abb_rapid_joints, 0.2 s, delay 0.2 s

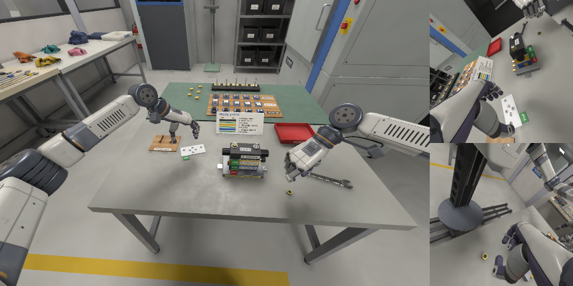R joints 94 70 -101 104 127 -78 -85, 427 -285 90, 0 0 -100, -39 92 0, 16, tips 17 25 107, 17 69 108, 7 44 74, -10 40 66, -21 39 60. L joints 73 33 -65 80 91 -70 -30, 622 94 110, 0 0 -100, -33 94 0, 70, tips 15 -4 125, 21 -90 126, 4 -90 125, -12 -90 122, -27 -91 109. Torso joints 556. Base. Head -2 43. Camera 133 -4 533, 73 -3 -68, -4 -100 0
T_ROB_R: MoveAbsJ [94.3,69.7,-100.8,104.0,127.0,-77.5,-85.0], vmax, fine, tool0;
T_ROB_R: g_MoveTo 16.2;
T_ROB_R: Set_thumb [17.3,24.9,106.5];
T_ROB_R: Set_index [17.0,68.5,107.7];
T_ROB_R: Set_middle [6.5,43.7,74.4];
T_ROB_R: Set_ring [-9.9,40.1,66.0];
T_ROB_R: Set_little [-21.5,38.9,59.7];
T_ROB_L: MoveAbsJ [73.4,32.6,-64.7,79.6,90.9,-70.4,-29.8], vmax, fine, tool0;
T_ROB_L: g_MoveTo 70.4;
T_ROB_L: Set_thumb [15.2,-4.5,124.5];
T_ROB_L: Set_index [21.0,-89.7,125.7];
T_ROB_L: Set_middle [3.6,-90.0,125.4];
T_ROB_L: Set_ring [-12.4,-90.1,121.6];
T_ROB_L: Set_little [-27.2,-90.9,108.6];
Set_torso [556.2];
Set_base [0.0,0.0,0.0];
Set_head [-2.5,42.9];

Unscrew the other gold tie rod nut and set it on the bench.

T_ROB_R: MoveAbsJ [100.2,74.8,-99.3,111.0,123.6,-68.3,-59.1], vmax, fine, tool0;
T_ROB_R: g_MoveTo 16.6;
T_ROB_R: Set_thumb [17.3,24.2,106.5];
T_ROB_R: Set_index [17.5,69.0,107.9];
T_ROB_R: Set_middle [6.5,43.8,73.7];
T_ROB_R: Set_little [-21.3,38.8,59.7];
T_ROB_L: MoveAbsJ [73.4,32.6,-64.7,79.7,90.8,-70.4,-29.8], vmax, fine, tool0;
T_ROB_L: Set_thumb [15.3,-4.2,124.5];
T_ROB_L: Set_index [20.9,-89.9,125.7];
T_ROB_L: Set_middle [3.6,-89.8,125.3];
T_ROB_L: Set_ring [-12.4,-89.8,121.6];
T_ROB_L: Set_little [-27.3,-92.2,108.5];
Set_base [0.0,0.1,0.0];
